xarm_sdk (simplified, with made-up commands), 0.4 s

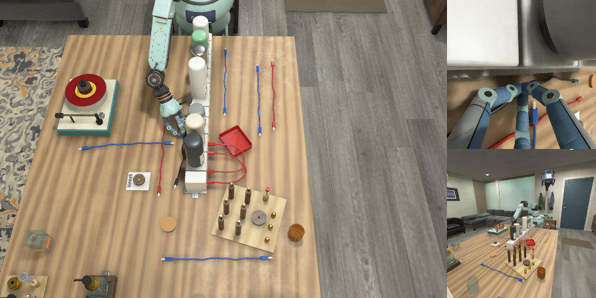R 709 -67 27, 55 37 -75, 80 -50 34, 0, tips 0 -6 146, 4 2 147, -7 6 148. Base. Camera 1625 114 1469, -50 0 -87, 0 100 0
arm.set_servo_cartesian([708.7, -67.5, 27.2, 155.4, -34.7, 72.6])
arm.set_gripper_position(0)
arm.move_thumb(0.0, -6.2, 146.0)
arm.move_index(4.1, 2.2, 147.1)
arm.move_middle(-6.6, 6.1, 147.7)
base.move(0.0, 0.0, 0.0)

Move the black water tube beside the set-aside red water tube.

arm.set_servo_cartesian([708.5, -67.3, 75.5, 155.3, -34.8, 73.1])
arm.set_gripper_position(156)
arm.move_thumb(0.0, 12.1, 134.9)
arm.move_index(-19.9, -11.6, 127.1)
arm.move_middle(18.4, -10.9, 127.7)
base.move(-0.1, 0.0, 0.0)
